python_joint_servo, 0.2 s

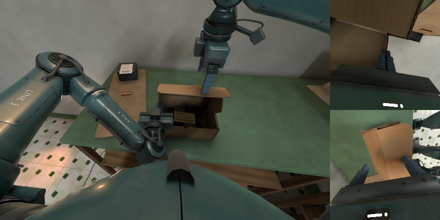R joints 109 29 -88 98 104 -96 -19, 447 -84 268, 8 1 -100, -100 0 -8, 95. L joints 89 15 -125 129 0 -113 126, 439 58 141, 98 2 -18, -2 100 -3, 2. Torso joints 409. Base. Head 5 48. Camera 108 7 485, 67 6 -74, 9 -100 0
right.servo_j([1.895, 0.498, -1.532, 1.712, 1.807, -1.684, -0.339])
right.gripper.move(0.095)
left.servo_j([1.558, 0.259, -2.187, 2.258, 0.001, -1.964, 2.195])
left.gripper.move(0.002)
torso.move(0.409)
base.move(0.000, 0.000, 0.000)
head.move(0.088, 0.839)

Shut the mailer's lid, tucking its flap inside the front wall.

right.servo_j([1.848, 0.504, -1.560, 1.731, 1.797, -1.656, -0.333])
right.gripper.move(0.096)
left.servo_j([1.559, 0.264, -2.176, 2.259, 0.015, -1.958, 2.193])
left.gripper.move(0.000)
